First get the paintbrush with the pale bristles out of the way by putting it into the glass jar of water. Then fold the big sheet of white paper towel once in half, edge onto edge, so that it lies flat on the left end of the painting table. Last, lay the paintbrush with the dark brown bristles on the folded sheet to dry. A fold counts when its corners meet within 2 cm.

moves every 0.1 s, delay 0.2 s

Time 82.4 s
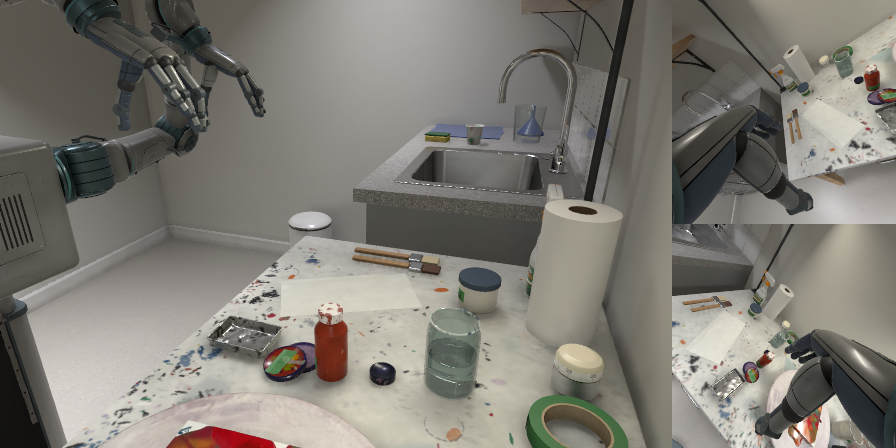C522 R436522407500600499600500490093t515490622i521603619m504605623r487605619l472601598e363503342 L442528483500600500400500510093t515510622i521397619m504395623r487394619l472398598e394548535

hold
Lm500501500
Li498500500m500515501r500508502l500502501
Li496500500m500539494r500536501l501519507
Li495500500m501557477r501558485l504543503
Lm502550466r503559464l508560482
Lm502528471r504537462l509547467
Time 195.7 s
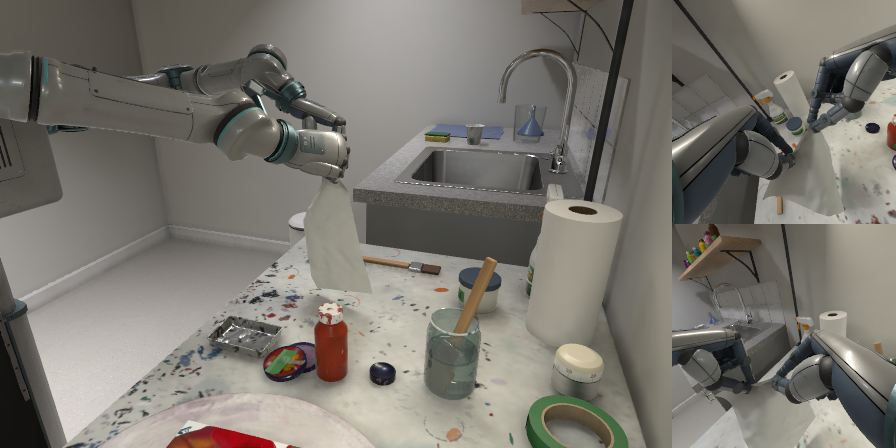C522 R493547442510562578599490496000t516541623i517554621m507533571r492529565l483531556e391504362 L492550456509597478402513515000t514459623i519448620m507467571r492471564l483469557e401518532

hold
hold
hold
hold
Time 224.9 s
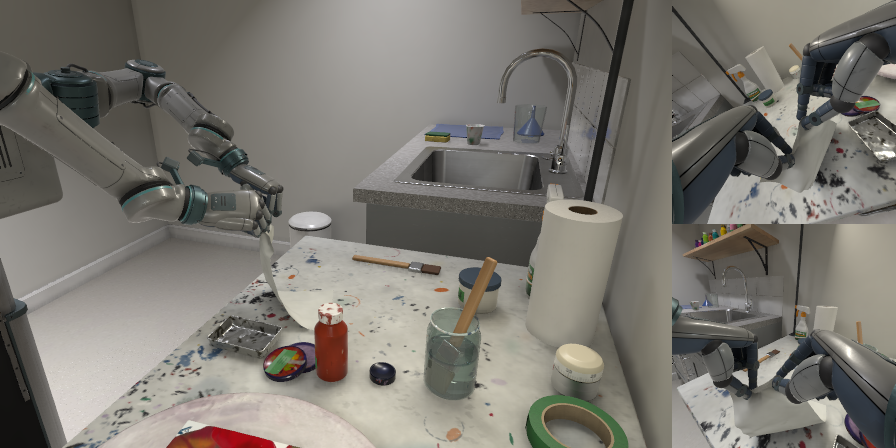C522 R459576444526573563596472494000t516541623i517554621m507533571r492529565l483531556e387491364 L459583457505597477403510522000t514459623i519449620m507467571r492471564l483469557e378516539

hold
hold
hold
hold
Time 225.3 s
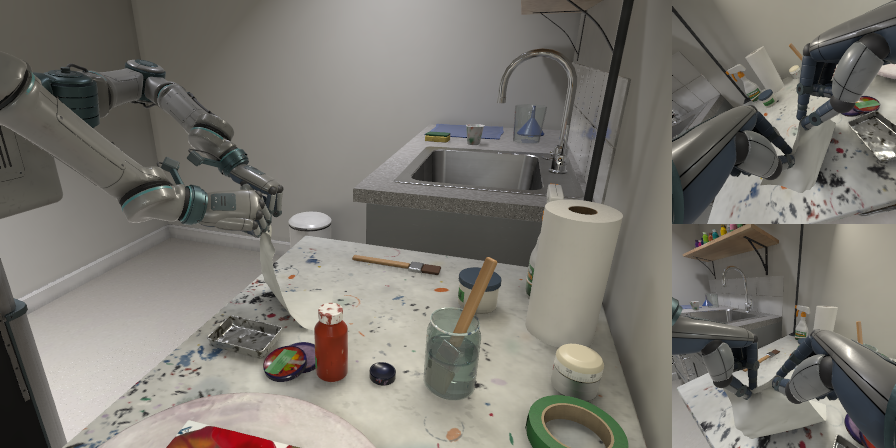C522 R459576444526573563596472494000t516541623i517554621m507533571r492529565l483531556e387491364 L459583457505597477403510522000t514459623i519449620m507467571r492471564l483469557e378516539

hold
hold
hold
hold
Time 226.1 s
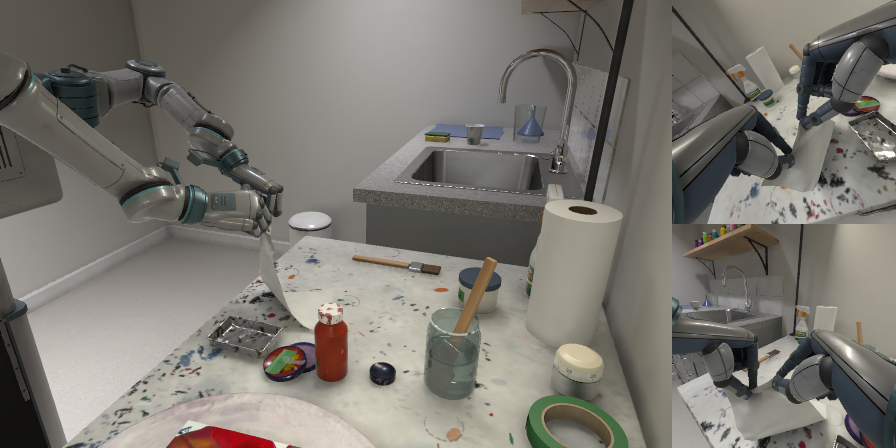C522 R459576444526573563596472494000t516541623i517554621m507533571r492529565l483531556e387491364 L459583457505597477403510522000t514459623i519449620m507467571r492471564l483469557e378516539

hold
hold
hold
hold
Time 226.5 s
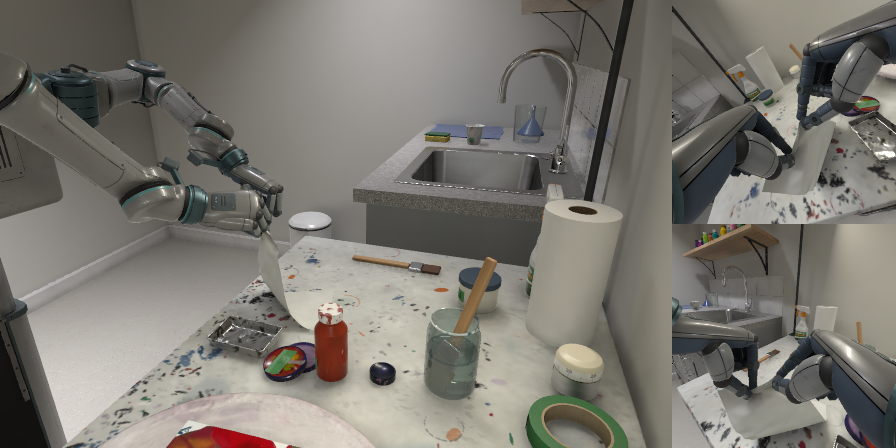C522 R459576444526573563596472494000t516541623i517554621m507533571r492529565l483531556e387491364 L459583457505597477403510522000t514459623i519449620m507467571r492471564l483469557e378516539

hold
Rt501511495i501493498m500500502r500500501l500500502
Rt500499498i500503501m500499507r499501505l500500505
Rt499489499i498511502m499502513r499501506l499501509
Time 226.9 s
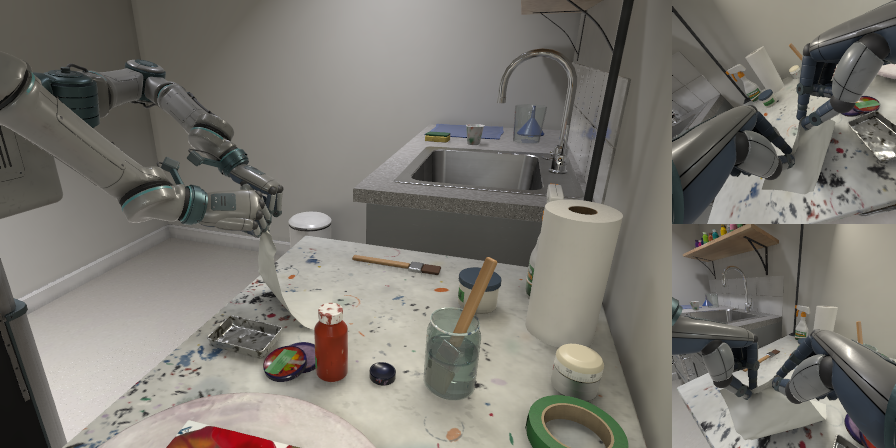C522 R459576444526573563596472494000t516541623i517554621m507533571r492529565l483531556e387491364 L459583457505597477403510522000t514459623i519449620m507467571r492471564l483469557e378516539

Rt500487499i498513502m500502508r499502511l499502512
Rt499489500m500501504r500502508
Rt500495500m500502506r500501504
Rr500501501
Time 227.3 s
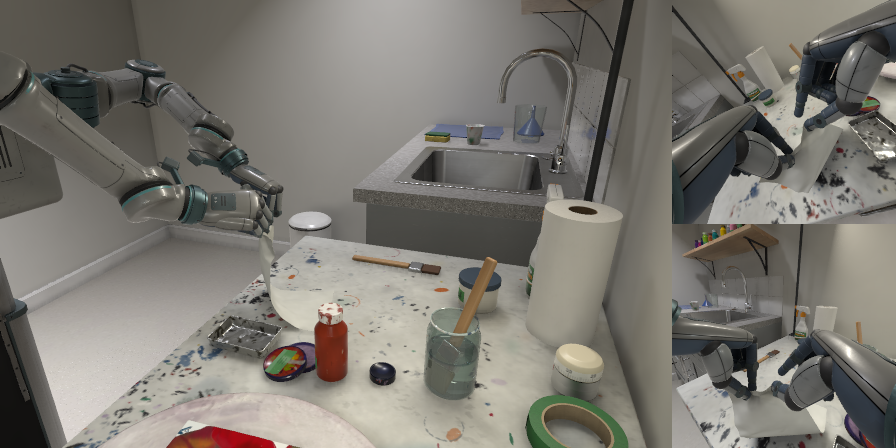C522 R459576444526573563596471494001t515533622i516563622m506534581r491530573l482531565e387491364 L459583457505597477403510522000t514459623i519449620m507467571r492471564l483469557e378516539

Rl500500502
Rm500501501
R500499501
hold
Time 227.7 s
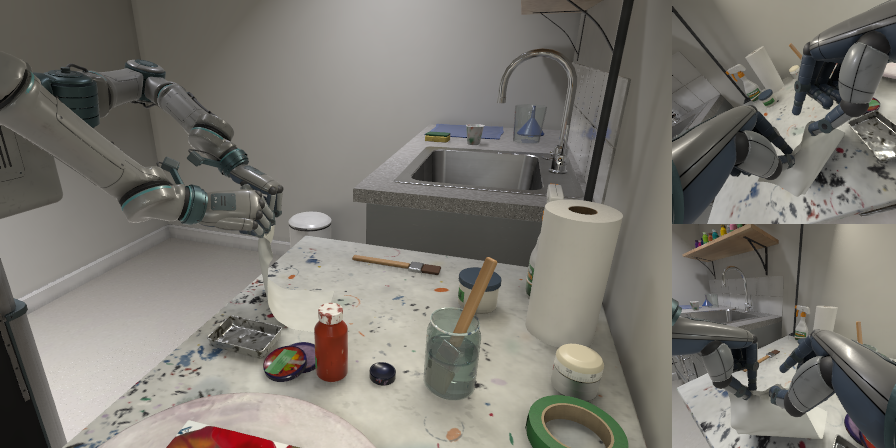C522 R459576444526573563596471494009t515528622i515567623m506536587r491532578l482532570e387491364 L459583457505597477403510522000t514459623i519449620m507467571r492471564l483469557e378516539

R499498500
R498495499
R498492498
R497489496
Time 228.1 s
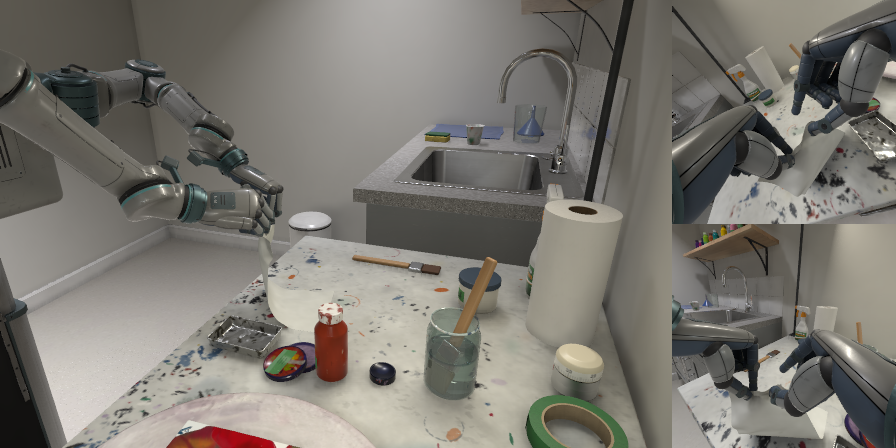C522 R459575444526573563596472494009t515528622i515567623m506537587r491532578l481532571e387490364 L459583457505597477403510522000t514459623i519449620m507467571r492471564l483469557e378516539

R496486495
R496481491
R494477487
R494474482 L500500500
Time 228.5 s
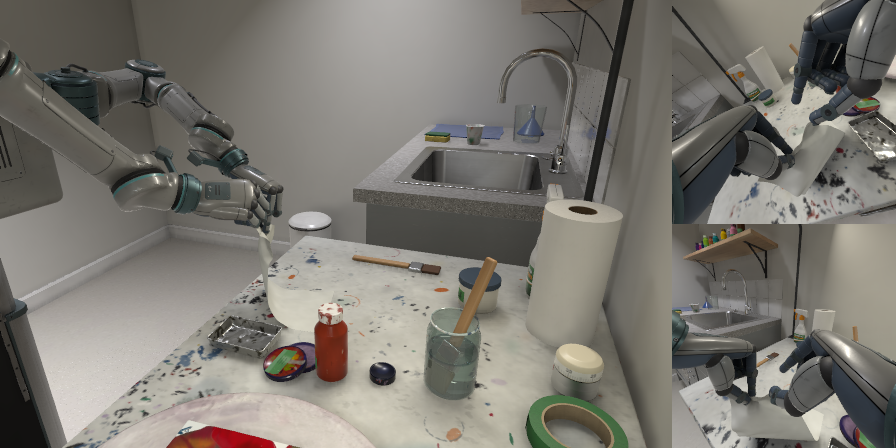C522 R457570443526573563596472494009t515528622i515567623m506537587r491532578l481532571e385486363 L459583457505597477403510522000t514459623i519449620m507467571r492471564l483469557e378516539

R493473478
R488476473
R483482469
R478488463
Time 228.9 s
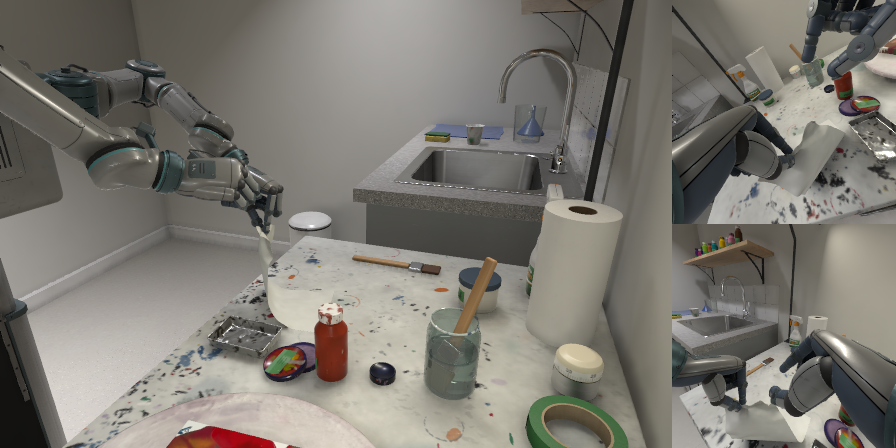C522 R454558434526573563596471493009t515528622i515567623m506537587r491532578l481532571e377478356 L459583457505597477403510522000t514459623i519449620m507467571r492471564l483469557e378516539

R474493459
R471496458
R471497457499499500500
R473497459
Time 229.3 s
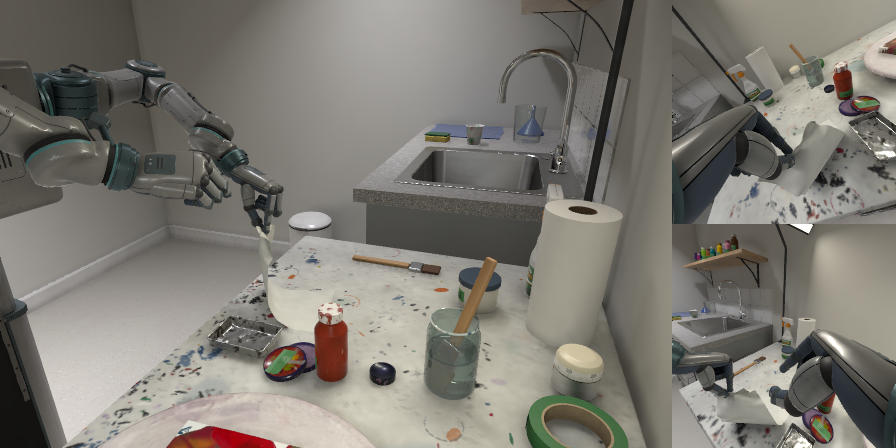C522 R444554418526573563596471493009t515528622i515567623m506537587r491532578l481532571e366473341 L459583457505597477403510522000t514459623i519449620m507467571r492471564l483469557e378516539

R476497464
R482498473
R488499483
R495500492
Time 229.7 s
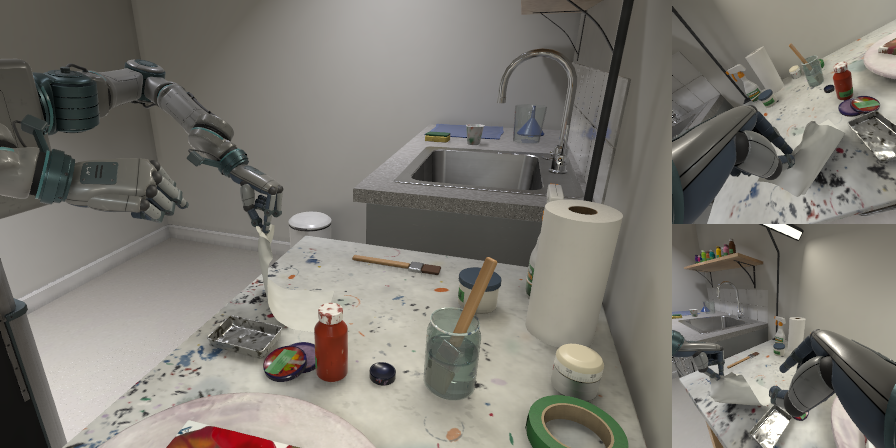C522 R433552401526573563596471494009t515528622i515567623m506537587r491532578l481532571e349475325 L459583457505597477403511522000t514459623i519449620m507467571r492471564l483469557e378516539

R499500498
hold
hold
L503497499501500500500
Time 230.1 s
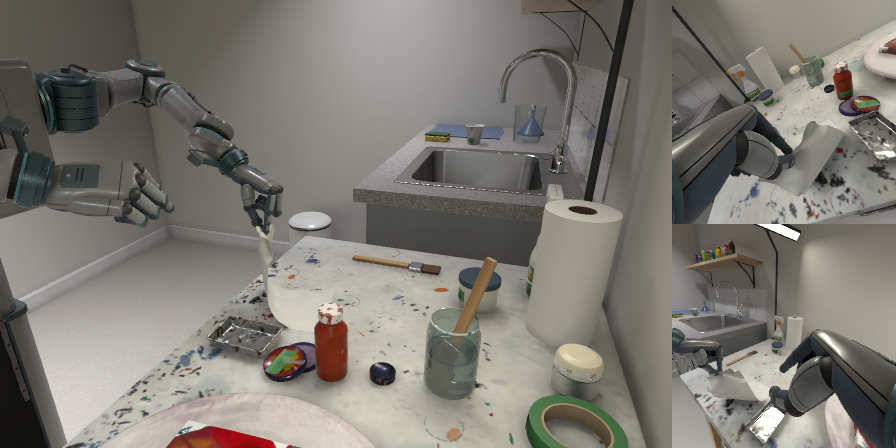C522 R430551398526573563596471494009t515528622i515567623m506537587r491532578l481532571e343477321 L459583457505597477403510522000t514459623i519449620m507467571r492471564l483469557e378516539

L507493497502500499500
L513488495502501498500
L518482493503501498500
L522477492504501497500
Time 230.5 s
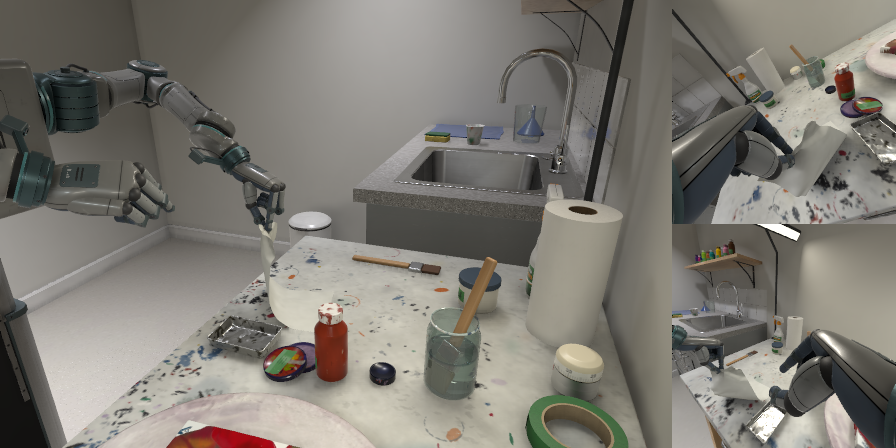C522 R430551398526573563596471494009t515528622i515567623m506537587r491532578l481532571e343476321 L461581457506598479403511523000t514459623i519449620m507467571r492471564l483469557e379516538

L523476492504501497500
L523476493503501497500
L523476495502500498500
L522477497502500498500
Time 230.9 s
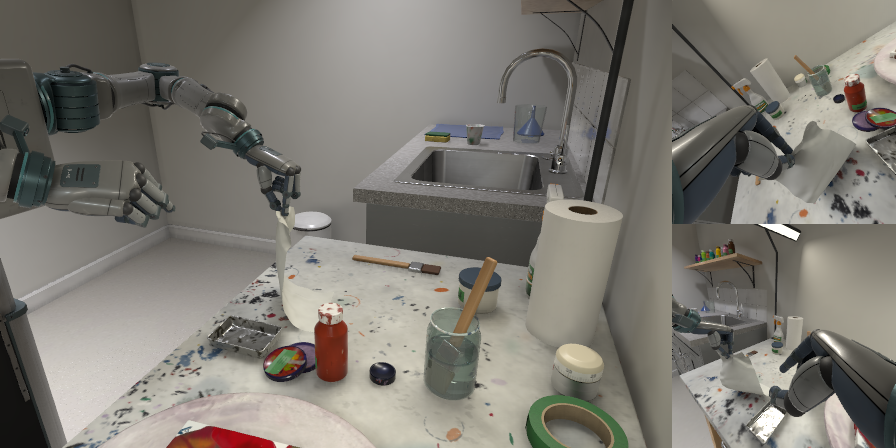C522 R430552398526573563596471494009t515528622i515567623m506537587r491532578l481532571e343476321 L471571453510598484404513525000t514459623i519449620m507467571r492471564l483469557e387517537

L521477498
L521477498501500498500
L521478498501500498500
L520480499501500498500
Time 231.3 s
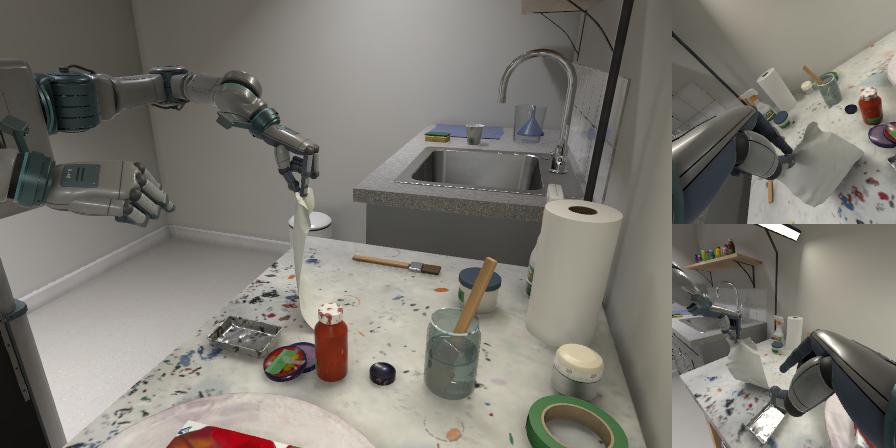C522 R430551398526573563596471494009t515528622i515567623m506537587r491532578l481532571e343476321 L481561452512598486404515525000t514459623i519449620m507467571r492471564l483469557e395518535

L519481500
L517485501501500498500
L516490503
L515493504500500498500
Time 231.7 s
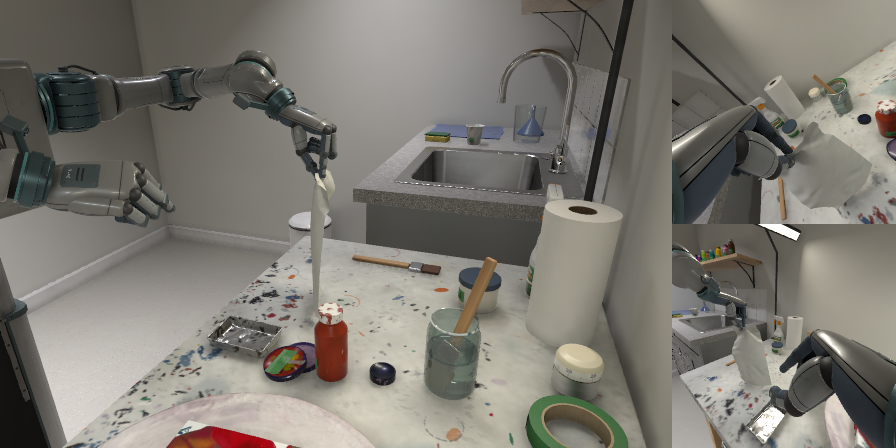C522 R430552398526573563596471494009t515528622i515567623m506537587r491532578l481532571e343476321 L489552452514598487405517526000t514459623i519449620m507467571r492471564l483469557e402519532

L514494505500500497500
L513495505
L514496505500500498500
L514496505500500498500
